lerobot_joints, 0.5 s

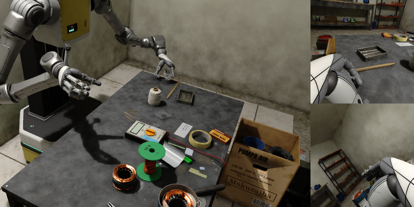R joints -13 36 -6 141 -35 -59 132, 501 -406 255, 96 19 -19, 24 -94 24, 104, tips 9 -10 133, 25 112 135, 7 113 135, -11 113 131. L joints 4 41 -20 126 41 -56 54, 537 204 20, 0 -62 -79, -100 0 0, 18, tips 16 -27 122, 17 -74 124, 7 -47 80, -11 -44 72. Torso joints 467. Camera 1001 -1098 752, -29 78 -55, 90 41 11
{"right_j1.pos": -12.8, "right_j2.pos": 36.0, "right_j3.pos": -6.4, "right_j4.pos": 140.7, "right_j5.pos": -35.2, "right_j6.pos": -59.4, "right_j7.pos": 131.9, "right_grip.pos": 100, "right_thumb_x.pos": 8.8, "right_thumb_y.pos": -9.9, "right_thumb_z.pos": 133.1, "right_index_x.pos": 24.9, "right_index_y.pos": 112.2, "right_index_z.pos": 134.9, "right_middle_x.pos": 6.5, "right_middle_y.pos": 112.7, "right_middle_z.pos": 135.4, "right_ring_x.pos": -11.4, "right_ring_y.pos": 113.1, "right_ring_z.pos": 131.4, "left_j1.pos": 3.9, "left_j2.pos": 41.3, "left_j3.pos": -20.4, "left_j4.pos": 125.7, "left_j5.pos": 41.3, "left_j6.pos": -56.3, "left_j7.pos": 53.5, "left_grip.pos": 17, "left_thumb_x.pos": 15.8, "left_thumb_y.pos": -26.8, "left_thumb_z.pos": 122.3, "left_index_x.pos": 17.3, "left_index_y.pos": -74.4, "left_index_z.pos": 123.7, "left_middle_x.pos": 6.9, "left_middle_y.pos": -47.0, "left_middle_z.pos": 80.2, "left_ring_x.pos": -11.1, "left_ring_y.pos": -43.9, "left_ring_z.pos": 71.6, "t1.pos": 466.8}

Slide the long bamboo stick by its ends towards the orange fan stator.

{"right_j1.pos": -12.8, "right_j2.pos": 36.0, "right_j3.pos": -6.4, "right_j4.pos": 140.7, "right_j5.pos": -35.2, "right_j6.pos": -59.4, "right_j7.pos": 131.9, "right_grip.pos": 100, "right_thumb_x.pos": 8.8, "right_thumb_y.pos": -9.9, "right_thumb_z.pos": 133.1, "right_index_x.pos": 24.9, "right_index_y.pos": 112.2, "right_index_z.pos": 134.9, "right_middle_x.pos": 6.5, "right_middle_y.pos": 112.7, "right_middle_z.pos": 135.4, "right_ring_x.pos": -11.4, "right_ring_y.pos": 113.0, "right_ring_z.pos": 131.4, "left_j1.pos": 10.3, "left_j2.pos": 42.5, "left_j3.pos": -19.2, "left_j4.pos": 118.4, "left_j5.pos": 45.9, "left_j6.pos": -55.8, "left_j7.pos": 52.1, "left_grip.pos": 17, "left_thumb_x.pos": 15.3, "left_thumb_y.pos": -26.6, "left_thumb_z.pos": 122.2, "left_index_x.pos": 17.2, "left_index_y.pos": -74.1, "left_index_z.pos": 123.6, "left_middle_x.pos": 7.1, "left_middle_y.pos": -47.1, "left_middle_z.pos": 80.5, "left_ring_x.pos": -11.1, "left_ring_y.pos": -44.0, "left_ring_z.pos": 71.7, "t1.pos": 466.8}
